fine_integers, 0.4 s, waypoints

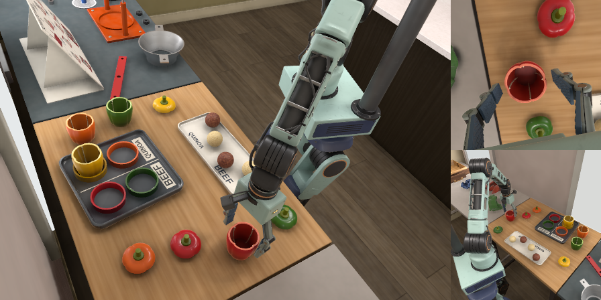R 365 422 77, 6 2 -100, 46 -89 1, 100. Base. Camera 617 839 872, -25 -64 -73, -96 23 12
36534,42245,7673,-30431,-7411,-1038,9973,0,0,0

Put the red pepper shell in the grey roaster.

36586,42355,6368,-30392,-7302,-1094,7175,-13,8,0
